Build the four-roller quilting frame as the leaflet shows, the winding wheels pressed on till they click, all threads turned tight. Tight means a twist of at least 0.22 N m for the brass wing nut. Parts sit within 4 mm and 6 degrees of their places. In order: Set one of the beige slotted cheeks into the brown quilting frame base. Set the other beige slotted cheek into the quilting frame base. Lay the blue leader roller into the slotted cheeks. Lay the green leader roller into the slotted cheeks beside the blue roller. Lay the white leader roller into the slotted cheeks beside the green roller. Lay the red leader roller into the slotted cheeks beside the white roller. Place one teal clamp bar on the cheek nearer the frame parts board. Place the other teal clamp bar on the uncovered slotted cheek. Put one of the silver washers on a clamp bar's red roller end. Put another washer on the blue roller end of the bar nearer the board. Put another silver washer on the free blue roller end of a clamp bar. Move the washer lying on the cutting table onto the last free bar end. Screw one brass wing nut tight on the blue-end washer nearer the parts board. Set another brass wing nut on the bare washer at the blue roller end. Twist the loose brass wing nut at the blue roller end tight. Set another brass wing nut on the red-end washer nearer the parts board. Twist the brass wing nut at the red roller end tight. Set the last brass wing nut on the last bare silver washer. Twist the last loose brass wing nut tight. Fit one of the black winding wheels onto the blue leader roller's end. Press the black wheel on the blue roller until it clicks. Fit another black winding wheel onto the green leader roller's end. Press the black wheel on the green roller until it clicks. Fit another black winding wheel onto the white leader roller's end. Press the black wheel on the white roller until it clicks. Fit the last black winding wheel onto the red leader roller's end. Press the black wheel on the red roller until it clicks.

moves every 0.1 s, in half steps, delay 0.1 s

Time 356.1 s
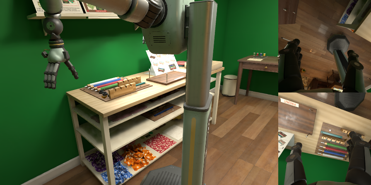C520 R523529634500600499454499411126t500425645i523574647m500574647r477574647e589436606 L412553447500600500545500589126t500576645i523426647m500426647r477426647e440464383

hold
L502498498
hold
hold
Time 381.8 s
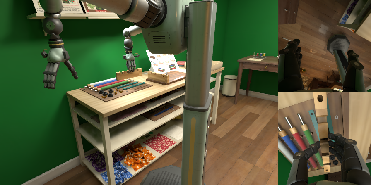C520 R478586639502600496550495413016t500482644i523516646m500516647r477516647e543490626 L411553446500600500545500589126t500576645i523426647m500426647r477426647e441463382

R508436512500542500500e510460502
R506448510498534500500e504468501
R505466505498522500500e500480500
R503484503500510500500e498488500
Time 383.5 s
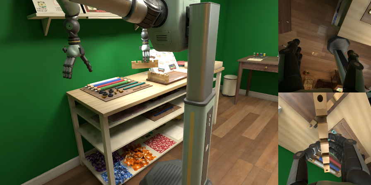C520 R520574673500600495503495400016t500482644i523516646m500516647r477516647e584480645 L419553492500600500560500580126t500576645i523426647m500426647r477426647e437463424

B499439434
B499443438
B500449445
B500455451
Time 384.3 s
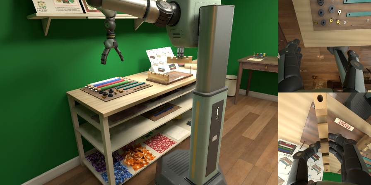C520 R605574708498600495472495404016t500482644i523516646m500516647r477516647e656480661 L453553567500600500582501557126t500576645i523426647m500426647r477426647e448463495

hold
hold
hold
hold
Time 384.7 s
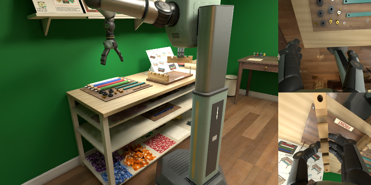C520 R603573706499600496472496404016t500482644i523516646m500516647r477516647e657480661 L451554566500600500582500557126t500576645i523426647m500426647r477426647e448463496

hold
hold
hold
hold
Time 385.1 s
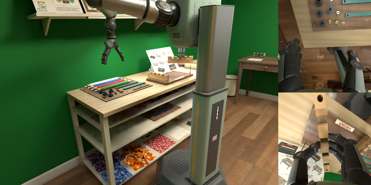C520 R605574707498600495472495404016t500482644i523516646m500516647r477516647e657480661 L453553567500600500582500557126t500576645i523426647m500426647r477426647e448463496

R502496498500508500500
R510498502500518500500e494488501
R517502506500534500500t500521491
R519500508500544500500
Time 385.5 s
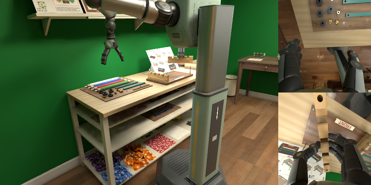C520 R605574707498600495466495406016t500482644i523516646m500516647r477516647e657479661 L452553567500600500582500557126t500576645i523426647m500426647r477426647e448463496

R523502507500550500500
R521500507500548500500
R518500504500538500500
R510500502500524500500
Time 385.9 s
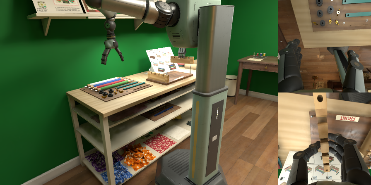C520 R610575710497600496435495424016t500482645i523516646m500516647r477516647e660480660 L452553567500600500582500557126t500576645i523426647m500426647r477426647e448463496

R504502501502512500500
R502504498
R501502496500500500500
R501500496
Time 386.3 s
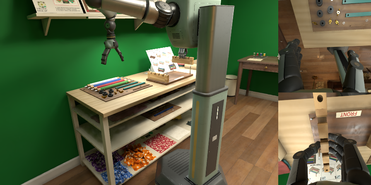C520 R611576710496600497427496432016t500482645i523516646m500516647r477516647e661481660 L452553567500600500582500557126t500576645i523426647m500426647r477426647e448463496

hold
hold
R502496509
R504496521
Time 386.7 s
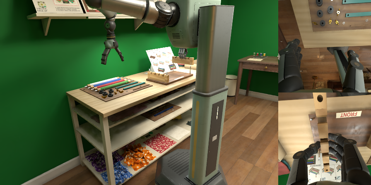C520 R611576710497600497427495432016t500482645i523516646m500516647r477516647e661481660 L452553567500600500582500557126t500576645i523426647m500426647r477426647e448463496

R504498536502500502500
R504498546
R504500546
R504502540502500500500
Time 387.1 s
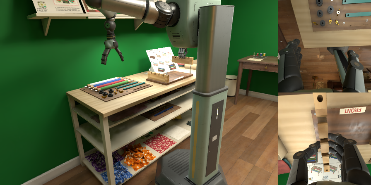C520 R612577718496600497427495432016t500482645i523516646m500516647r477516647e655482662 L452553567500600500582500557126t500576645i523426647m500426647r477426647e448463496

R504504521
R502504509
R502500500502502500500
hold
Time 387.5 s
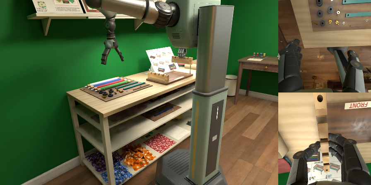C520 R612578724495600497427495432016t500482645i523516646m500516647r477516647e650483663 L452553567500600500582500557126t500576645i523426647m500426647r477426647e448464496

R501496496502500500500
hold
hold
hold
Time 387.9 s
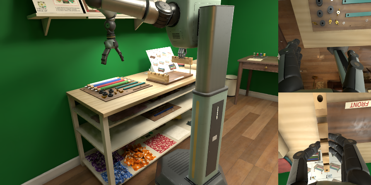C520 R612578724495600498427495432016t500482645i523516646m500516647r477516647e650483663 L452553567500600500582500557126t500576645i523426647m500426647r477426647e448463496

R500500498
R500506498
R501508496
R501508496
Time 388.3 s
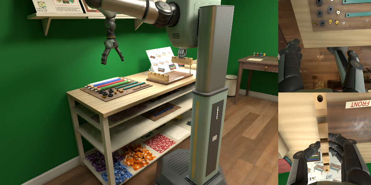C520 R612580724495600498427495432016t500482645i523516646m500516647r477516647e650484663 L452553567500600500582500557126t500576645i523426647m500426647r477426647e448463496

R502506492504500501500
R500504490506500499500
R500504490506500499500
R500504492
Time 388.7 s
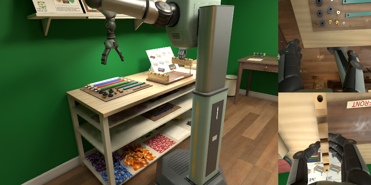C520 R612582723495600501427497432016t500482645i523516646m500516647r477516647e652484663 L452553567500600500582500557126t500576645i523426647m500426647r477426647e448464496

R501506494502500500500
R501508496
R501510496
R501510496
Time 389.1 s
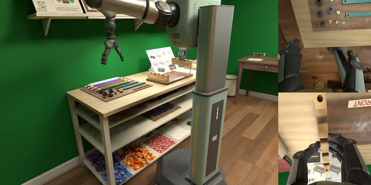C520 R612584723495600502427498432016t500482645i523516646m500516647r477516647e654485662 L452553567500600500582500557126t500576645i523426647m500426647r477426647e448463496

R502508498
R502506498498500500500
hold
R501500496
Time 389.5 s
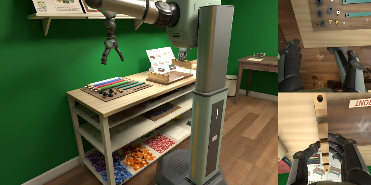C520 R612586723496600502427498432016t500482645i523516646m500516647r477516647e652487663 L452553567500600500582500557126t500576645i523426647m500426647r477426647e448463496

hold
hold
R502502498498500502500
R502512500
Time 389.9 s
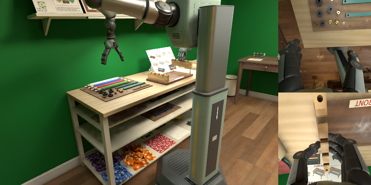C520 R612586723495600501427498432016t500482645i523516646m500516647r477516647e652487663 L452553567500600500582500557126t500576645i523426647m500426647r477426647e448464496

R502526502498500500500
R502536502498500500500e465518511
R502544502498500502500e465520509
R502548500e470528508
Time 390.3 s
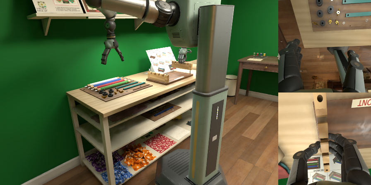C520 R612593724495600499427496432016t500482645i523516646m500516647r477516647e648490664 L452553567500600500582500557126t500576645i523426647m500426647r477426647e448463496

R502546498e476532505
R502536498
R502524498
R502508500
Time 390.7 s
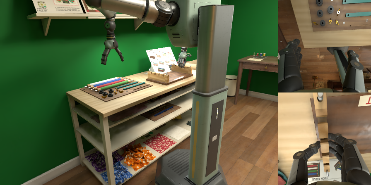C520 R612603724495600498427495432016t500482645i523516647m500516647r477516647e643495664 L452553567500600500582500557126t500576645i523426647m500426647r477426647e448463496

hold
R502498498
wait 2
R502500498t500510496i500494498m500494498r500494498
Rt500499500i500499500m500499500r500499500
Ri500501500m500501500r500501500
hold
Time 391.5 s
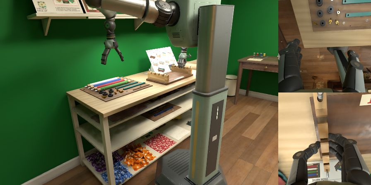C520 R612604724495600498427495432019t500481645i523517647m500517647r477517647e643496664 L452553567500600500582500557126t500576645i523426647m500426647r477426647e448463496

R502502498t500499500i500501500m500501500r500501500
R502500498i500501500m500501500
R502492498t500495500i500505500m500505500r500505500
R500482498t500495500i500506499m500506499r500506499
R501460496t500496500
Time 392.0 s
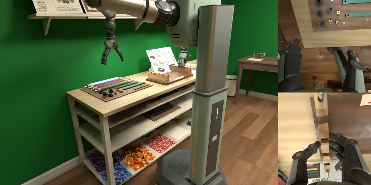C520 R612604725495600499427495432023t500479645i523520647m500520647r477520647e643496664 L452553567500600500582500557126t500576645i523426647m500426647r477426647e448463496

R500440492t500499500i500501500m500501500r500501500
R506432481498496500500t500497500i500502500m500502500r500502500
R514436464498490498500t500496500i500503500m500503500r500503500
R523454440500482500500i500503500
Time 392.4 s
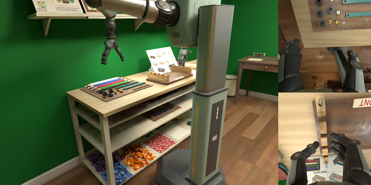C520 R613593723495600498428495431030t500476645i523524646m500524647r477524647e649490664 L452553567500600500582500557126t500576645i523426647m500426647r477426647e448463496

R532472421500474500500m500502500
R536486412498472500500
R535492416498474500500
R526496436498480500500
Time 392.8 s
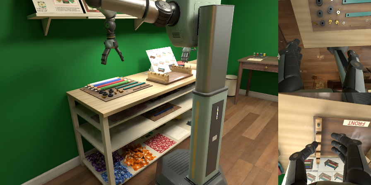C520 R619586708496600497441496420037t500472645i523526646m500526646r477527647e666485657 L452553567500600500582500557126t500576645i523426647m500426647r477426647e448463496

R516496456498486500500
R507498477
R502498492500498500500
R500498498
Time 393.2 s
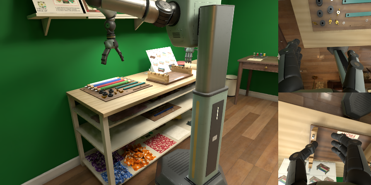C520 R623586698497600496449495414037t500472645i523526646m500526646r477527647e674485653 L452553567500600500582500557126t500576645i523426647m500426647r477426647e448463496

hold
hold
hold
B500501503
B500506514
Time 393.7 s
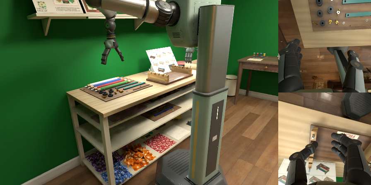C520 R623586698497600496450495414037t500472645i523526646m500526646r477527647e675485652 L452553567500600500582500557126t500576645i523426647m500426647r477426647e448463496

B501512529
B501518543
B501524555
B501528564
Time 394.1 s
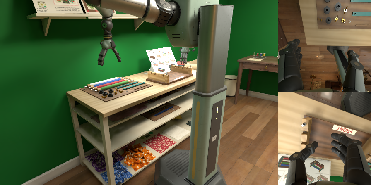C520 R607586698496600496457495410037t500472645i523526646m500526646r477527647e661485656 L447553554500600500577500563126t500576645i523426647m500426647r477426647e447463483

B501531571
B501531572
B501529569
B501527565
